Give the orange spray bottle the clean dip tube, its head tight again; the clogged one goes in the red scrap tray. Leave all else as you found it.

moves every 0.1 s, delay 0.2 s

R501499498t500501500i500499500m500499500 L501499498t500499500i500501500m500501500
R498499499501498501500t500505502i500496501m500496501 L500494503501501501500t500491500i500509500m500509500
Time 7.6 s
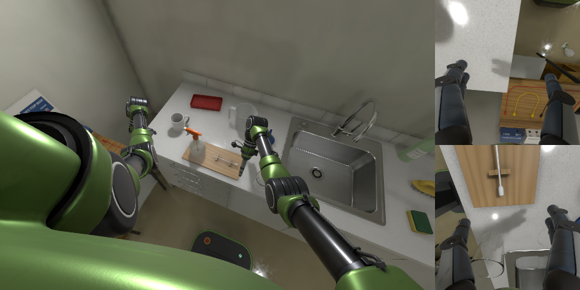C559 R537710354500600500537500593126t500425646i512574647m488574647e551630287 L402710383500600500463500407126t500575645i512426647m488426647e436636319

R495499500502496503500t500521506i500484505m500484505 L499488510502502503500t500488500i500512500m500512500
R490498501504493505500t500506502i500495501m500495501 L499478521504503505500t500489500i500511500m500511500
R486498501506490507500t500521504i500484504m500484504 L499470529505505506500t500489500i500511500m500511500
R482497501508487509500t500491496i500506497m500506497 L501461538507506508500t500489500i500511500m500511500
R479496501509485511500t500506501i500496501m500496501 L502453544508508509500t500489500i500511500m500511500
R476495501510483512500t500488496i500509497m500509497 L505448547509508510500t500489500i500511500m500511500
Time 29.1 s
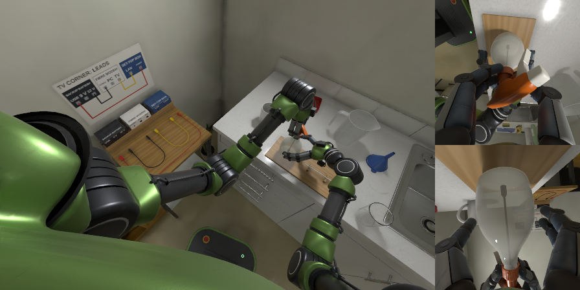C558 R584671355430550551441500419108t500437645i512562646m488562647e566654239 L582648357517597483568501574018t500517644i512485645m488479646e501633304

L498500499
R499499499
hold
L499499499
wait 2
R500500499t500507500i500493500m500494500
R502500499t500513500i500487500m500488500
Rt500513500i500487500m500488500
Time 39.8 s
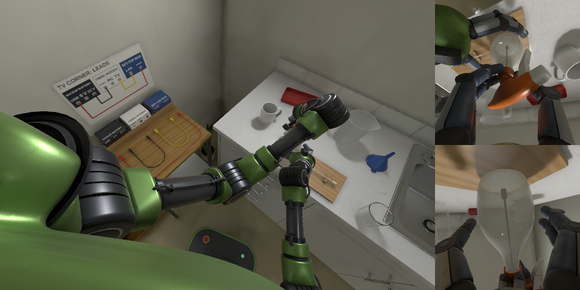C558 R583671354497551586400498497108t500436645i512562646m488562647e556656221 L581648356519598507465500594017t500517644i512486645m488480646e509631297

R504498501501468499500 L500499502501540499500
R503498501501467499500 L500499502501540499500
R502498501501467499500 L500499502501539499500
R501497501501469499500 L500499502500537499500
R501497501501472500500 L500499501500533499500
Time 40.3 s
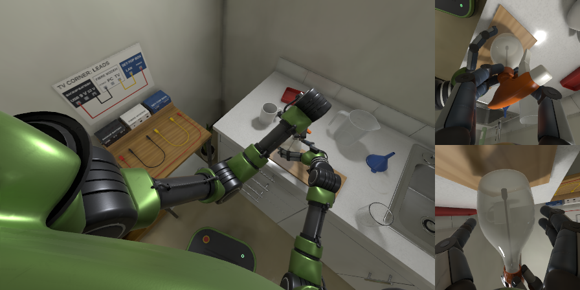C558 R584671355458551575412499452109t500436645i512562646m488562647e557656226 L581648357520598496523499597017t500517644i512486645m488480646e503634299

R501498501501476500500 L500499501500528499500
R500498501500483500500 L499499500500520498500
R499498500500490499500
L498499499500504499500
hold
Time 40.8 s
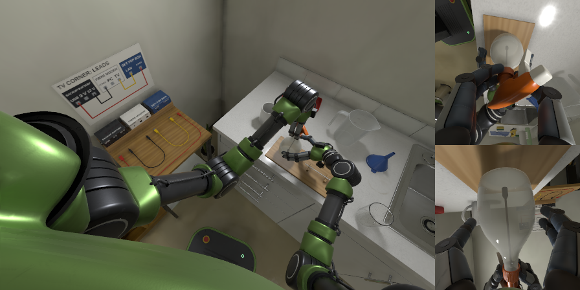C558 R584671355432550554437500422109t500436645i512562646m488562647e565654238 L582648357517598487565499576017t500517644i512486645m488480646e501634302

hold
R499500499t500502500i500498500
R500500499t500510500i500490500m500491500
R501500498500500501500t500513500i500487500m500488500
Rt500513500i500487500m500488500
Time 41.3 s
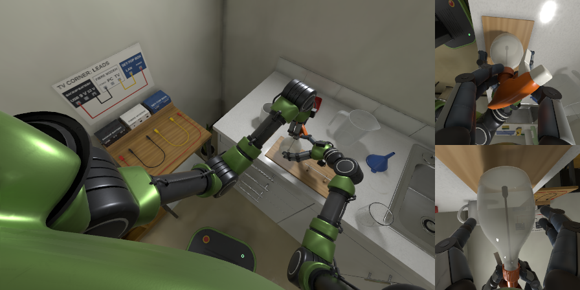C558 R584671355431550552440500420108t500437645i512562646m488562647e566654239 L582648357517598487567498574017t500517644i512486645m488480646e501634303

Rt500513500i500487500m500489500
Rt500502500i500499500m500488500
R499500499500501500500t500502500i500499500m500494500 L499499499500499500500
R499500499500505500500t500508500i500493500m500498500 L498499499500492500500
R498500498500511500500t500517500i500488500m500494500 L498499498500485500500
